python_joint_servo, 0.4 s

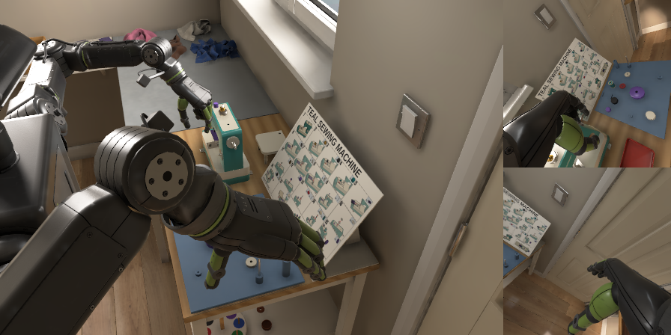R joints 8 117 32 111 -67 82 -146, 358 -335 511, 0 0 -100, 100 0 0, 96, tips 15 -12 123, 21 106 124, 4 106 125, -13 107 122, -28 104 102. L joints 26 90 -19 118 100 -62 -11, 397 341 265, -1 1 -100, -79 62 1, 27, tips 15 -17 125, 16 -76 126, 6 -44 74, -10 -40 66, -21 -39 59. Torso joints 424. Base. Camera 261 -632 930, 22 73 -64, 96 -30 -1
right.servo_j([0.147, 2.050, 0.564, 1.938, -1.174, 1.438, -2.553])
right.gripper.move(0.096)
right.move_thumb(0.015, -0.012, 0.123)
right.move_index(0.021, 0.106, 0.124)
right.move_middle(0.004, 0.106, 0.125)
right.move_ring(-0.013, 0.107, 0.122)
right.move_little(-0.028, 0.104, 0.102)
left.servo_j([0.462, 1.564, -0.323, 2.058, 1.744, -1.074, -0.196])
left.gripper.move(0.027)
left.move_thumb(0.015, -0.017, 0.125)
left.move_index(0.016, -0.076, 0.126)
left.move_middle(0.006, -0.044, 0.074)
left.move_ring(-0.010, -0.040, 0.066)
left.move_little(-0.021, -0.039, 0.059)
torso.move(0.424)
base.move(0.000, 0.000, 0.000)

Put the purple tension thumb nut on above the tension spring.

right.servo_j([0.149, 2.047, 0.563, 1.941, -1.176, 1.437, -2.552])
left.servo_j([0.521, 1.255, -0.479, 2.083, 1.325, -1.119, 0.054])
left.move_index(0.015, -0.076, 0.126)
left.move_middle(0.007, -0.044, 0.075)
left.move_little(-0.021, -0.039, 0.060)
torso.move(0.425)
